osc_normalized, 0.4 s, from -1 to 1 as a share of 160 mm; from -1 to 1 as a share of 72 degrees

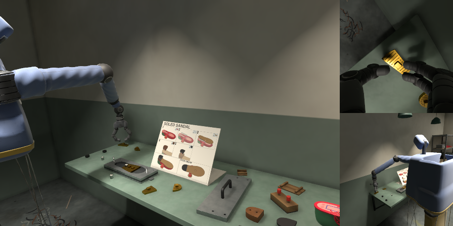R 849 232 40, -1 0 -100, 84 -55 -1, 28, tips 0 -26 158, 15 24 160, -15 25 160. Base. Camera -33 -1477 620, 62 76 -20, 76 -64 -8

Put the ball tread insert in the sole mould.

[-0.007, -0.004, -0.058, 0.000, 0.000, 0.000, 0.62, 0.000, 0.000, 0.000, 0.000, 0.000, 0.000, 0.000, 0.000, 0.000, 0.000, 0.000, 0.000]
